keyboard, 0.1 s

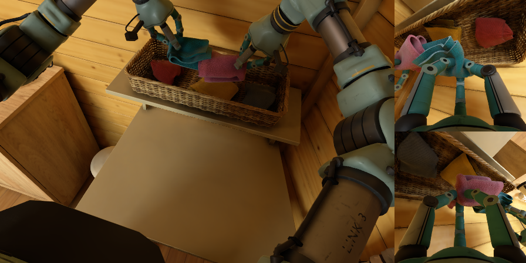R 153 364 529, -27 90 35, -92 -35 20, 17, tips 0 -15 149, 16 8 148, -15 7 149. L -39 364 604, 44 87 23, -90 40 19, 17, tips 0 12 148, 15 -9 149, -17 -9 149. Base. Camera 874, 6 79 61, 100 -7 0

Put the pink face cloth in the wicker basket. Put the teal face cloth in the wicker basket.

R> d4 w5 x15 L> d4 f1 w5 x15
